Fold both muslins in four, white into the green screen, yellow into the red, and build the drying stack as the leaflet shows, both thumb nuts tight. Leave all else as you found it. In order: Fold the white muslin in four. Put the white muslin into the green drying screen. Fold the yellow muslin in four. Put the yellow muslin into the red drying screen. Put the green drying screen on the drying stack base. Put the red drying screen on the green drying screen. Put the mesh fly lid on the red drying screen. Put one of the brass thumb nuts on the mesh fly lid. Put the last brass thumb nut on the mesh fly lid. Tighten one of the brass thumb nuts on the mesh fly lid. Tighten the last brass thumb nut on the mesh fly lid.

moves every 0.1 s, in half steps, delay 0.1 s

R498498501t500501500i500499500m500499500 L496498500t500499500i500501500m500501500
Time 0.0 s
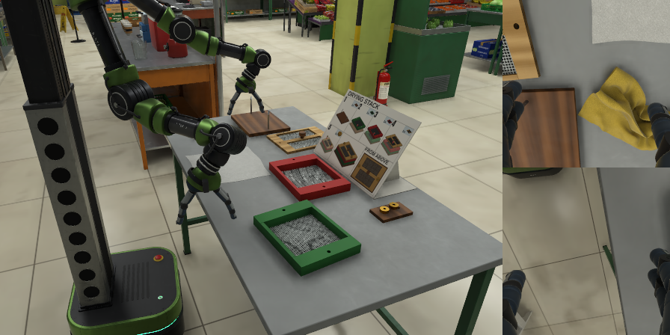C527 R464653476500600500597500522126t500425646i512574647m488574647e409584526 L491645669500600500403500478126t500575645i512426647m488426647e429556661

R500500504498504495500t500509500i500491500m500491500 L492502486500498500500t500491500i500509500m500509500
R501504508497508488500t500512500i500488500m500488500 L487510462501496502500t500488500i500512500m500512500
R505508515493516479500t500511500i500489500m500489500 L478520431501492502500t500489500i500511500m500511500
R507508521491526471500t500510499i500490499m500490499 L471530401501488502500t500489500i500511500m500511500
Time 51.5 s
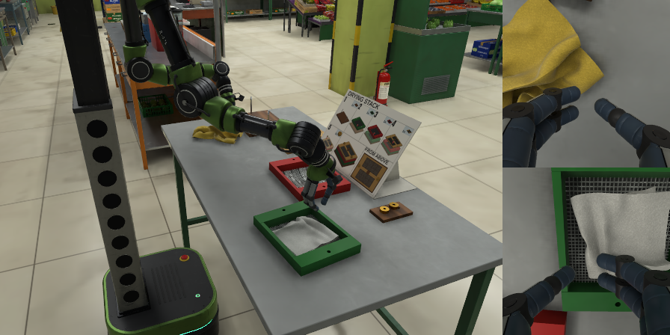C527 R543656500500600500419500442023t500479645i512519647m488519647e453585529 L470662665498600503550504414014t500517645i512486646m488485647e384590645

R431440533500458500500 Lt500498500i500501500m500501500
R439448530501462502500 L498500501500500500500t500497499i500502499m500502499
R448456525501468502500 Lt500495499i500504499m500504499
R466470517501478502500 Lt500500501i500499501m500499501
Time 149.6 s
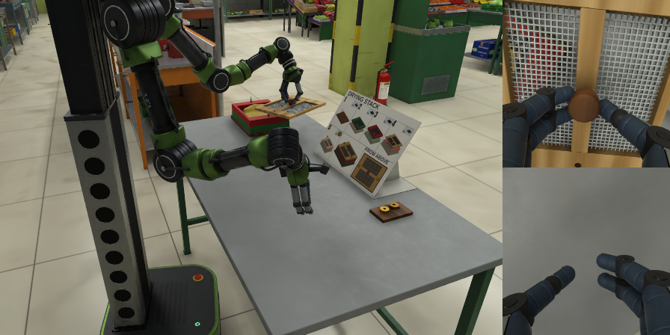C527 R533645475526597503477509403023t500480646i512519646m488519647e443620497 L542638685500600500574500433021t500519644i512480646m488482645e460603649

L441498559500450500500
L443498558500450500500
L443498558500450500500
L444498560502450499500t500481492i500520492m500514495
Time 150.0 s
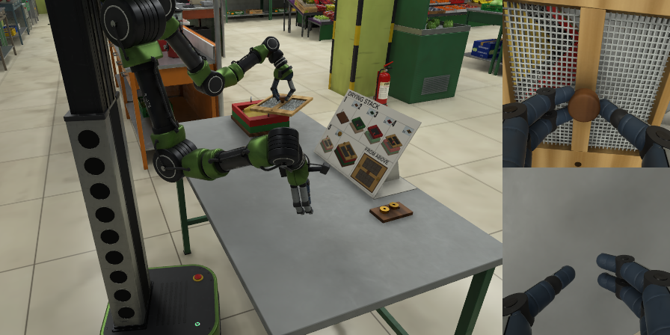C527 R533645475526597503477509403023t500480646i512519646m488519647e443620497 L533638694500600499590499456021t500519644i512480646m488482646e453607650

L443498558502450499500
L443496558502450499500t500482493i500519493m500513495
L441496559501450502500
L443498558501450502500t500483493i500518493
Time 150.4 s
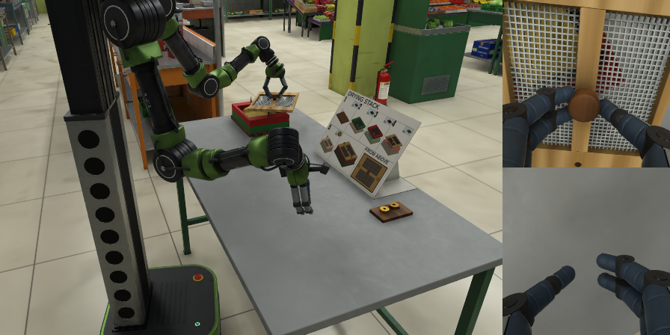C527 R533645475526597503477509403023t500480646i512519646m488519647e443620497 L524638703501600500598499481021t500519644i512480646m488481646e447609650

L446498557500450500500
L447500554500450500500
L446506555500450500500
L443510558500452500500
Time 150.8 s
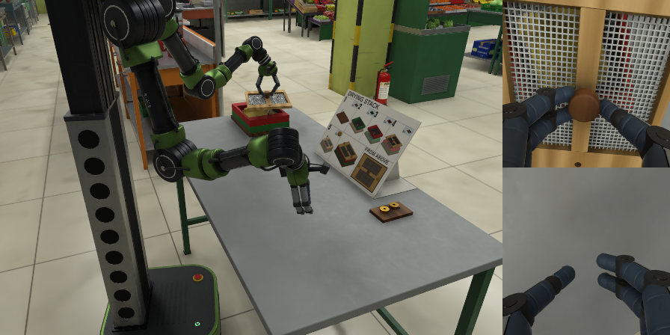C527 R533645475526597503477509403023t500480646i512519646m488519647e443620497 L516638712500600499600500509021t500519644i512480646m488481646e443611651

L447516554502458499500
L455520546502464499500
L469516529
L482508514501488502500
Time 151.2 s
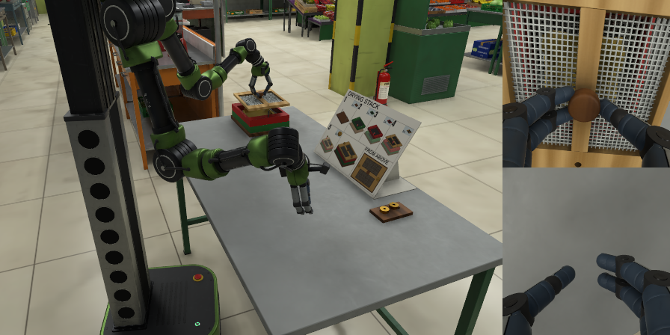C527 R533645475526597503477509403023t500480646i512519646m488519647e443620497 L508641721501600500595499531021t500519644i512480646m488482646e440612652

hold
hold
hold
L499498498
L500500496500498500500
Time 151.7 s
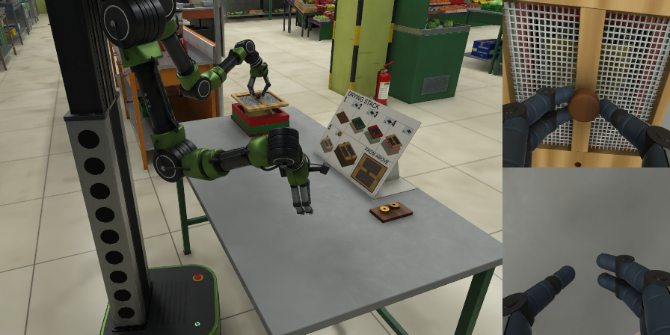C527 R533645475526597503477509403023t500480646i512519646m488519647e443620497 L507642722500600500594500534021t500519644i512480646m488482646e439612652

L501504493
L503508492501498502500
L503510492
L502512495
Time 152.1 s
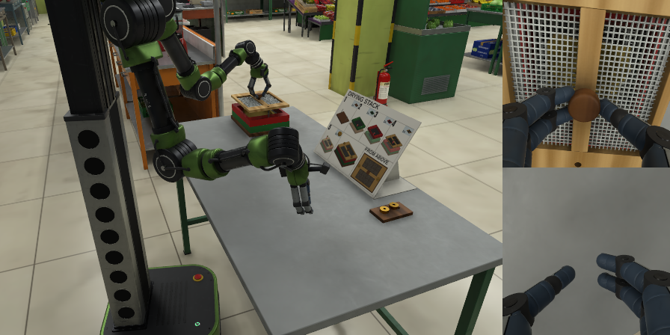C527 R533645475526597503477509403023t500480646i512519646m488519647e443620497 L508643722500600500594500535021t500519644i512480646m488482646e439612651

L500512496
L499512498
L497510499
L497496499
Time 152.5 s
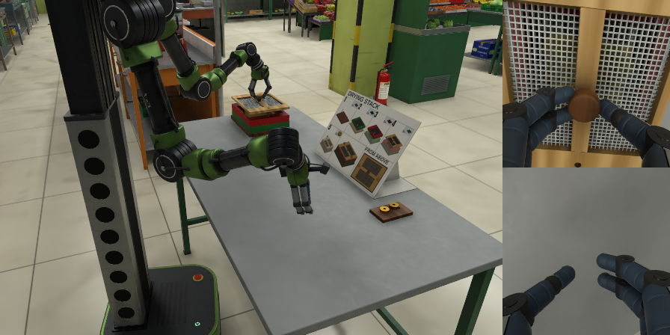C527 R533645475526597503477509403023t500480646i512519646m488519647e443620497 L508645721499600500594501535021t500519644i512480646m488482645e439612651

hold
hold
hold
hold
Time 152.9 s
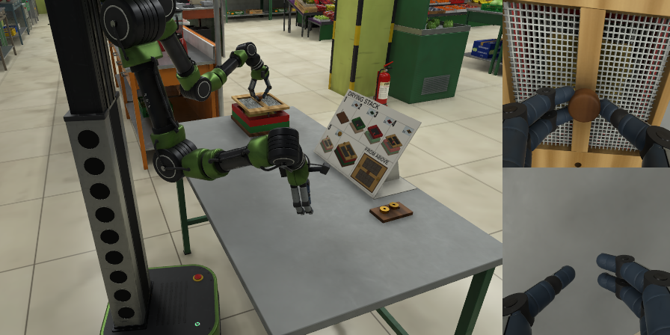C527 R533645475526597503477509403023t500480646i512519646m488519647e443620497 L508645721499600500594501535021t500519644i512480646m488482645e439612651

Li500519492
hold
L497490499
L497482499
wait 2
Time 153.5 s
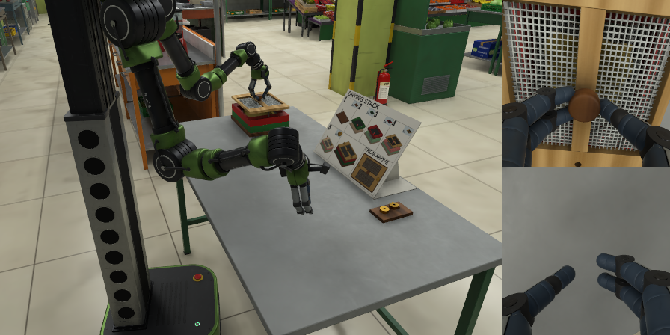C527 R533645475526597503477509403023t500480646i512519646m488519647e443620497 L508644721499600500594501535021t500519644i512480646m488482645e439612651

L499492498
hold
hold
hold
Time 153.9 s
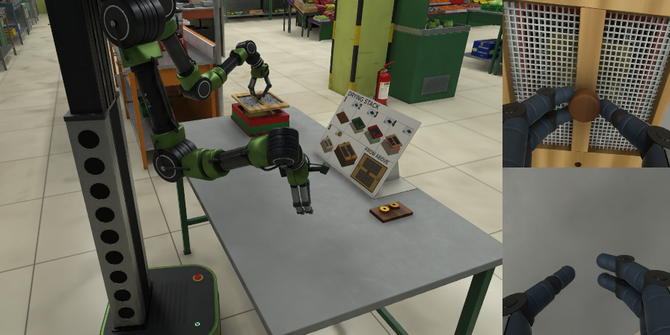C527 R533645475526597503477509403023t500480646i512519646m488519647e443620497 L508643721499600500594501535021t500519644i512480646m488482645e439612651

hold
hold
L497498499
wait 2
L497500499
L497504499497500499500
L496508502
L497512503
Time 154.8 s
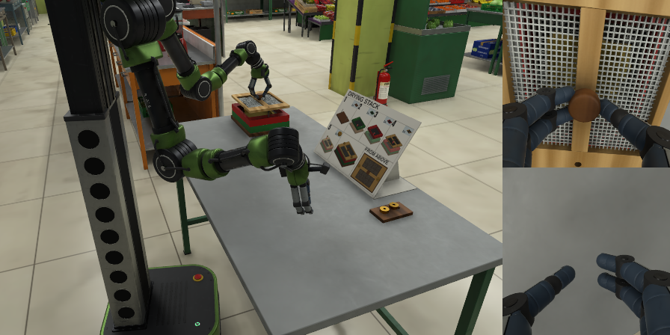C527 R533645475526597503477509403023t500480646i512519646m488519647e443620497 L508644721499600500594501535021t500519644i512480646m488482645e439612651

L496512502
L498514501
L499510498
L499506498
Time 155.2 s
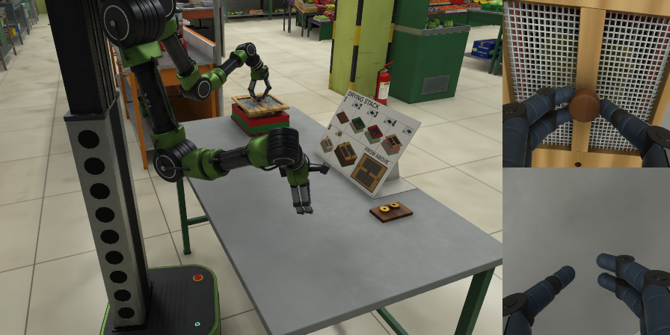C527 R533645475526597503477509403023t500480646i512519646m488519647e443620497 L508646722499600499594501535021t500519644i512480646m488482645e439612651

hold
hold
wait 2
L497502499
L497506499i500520491
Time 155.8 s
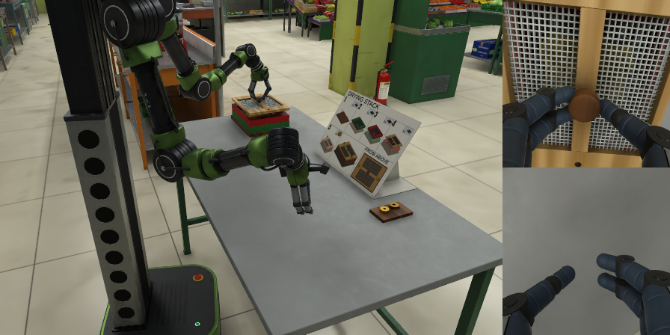C527 R533645475526597503477509403023t500480646i512519646m488519647e443620497 L508647722499600499594501535021t500519644i512480646m488482645e439612651

L497510499
L497512499
L499512498
L499512498
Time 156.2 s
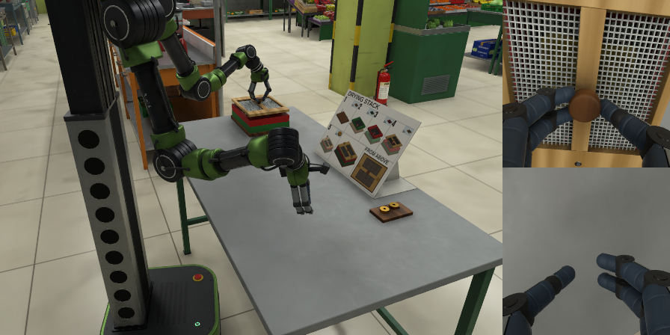C527 R533645475526597503477509403023t500480646i512519646m488519647e443620497 L508649722499600499594501535021t500520644i512480646m488482645e439613651

L499512498t500481493m500514495
L497512499
L497512499
L497508499
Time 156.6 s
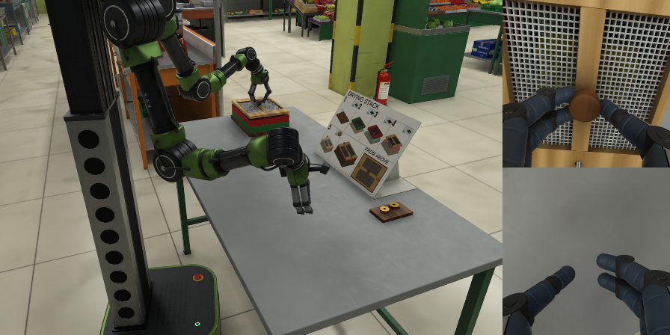C527 R533645475526597503477509403023t500480646i512519646m488519647e443620497 L508651722499600499594501535021t500520645i512480646m488482645e438613650

hold
hold
hold
R511502524499498503500t500495500i500505500m500505500 Lt500487496i500514495m500509497
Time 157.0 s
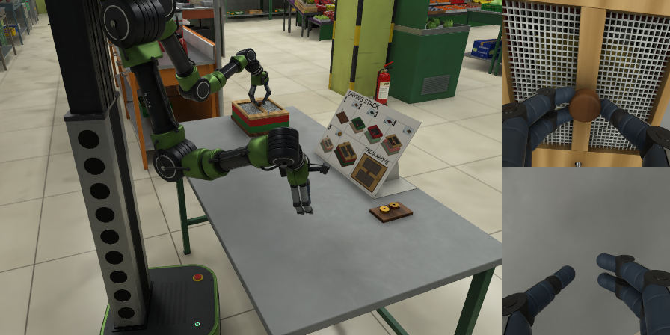C527 R533645475526597503477509403023t500480646i512519646m488519647e443620497 L508652722500600499594501535021t500520645i512480646m488482645e438613650

R523504551500496504500t500490500i500510500m500510500 Lt500496499i500504499m500503499
R538506586499494507500 Lt500501500i500499500m500499500
R549508610498494510500 L499494498t500502500i500498500m500498500
R556510626499492512500 L499476498t500503500i500497500m500497500
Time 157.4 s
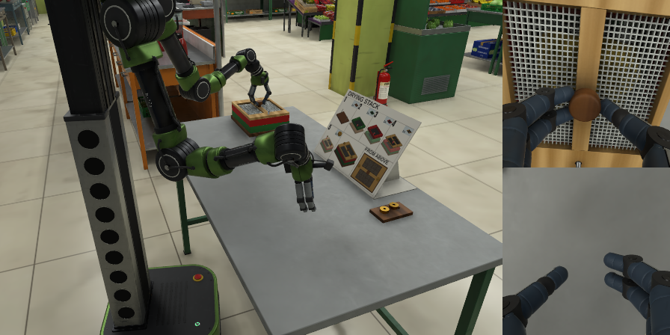C527 R537646484523597502478508403040t500471646i512528647m488527647e445620498 L508652722500600499594501535025t500522645i512479646m488481646e438613650

R559512633499492512500 L499458498t500504500i500496500m500495500
R560510635499492512500 L497440499t500510500i500490500m500489500
R560510635499492512500 L497436499i500492500
R561510637499490512500 L497450499m500493500
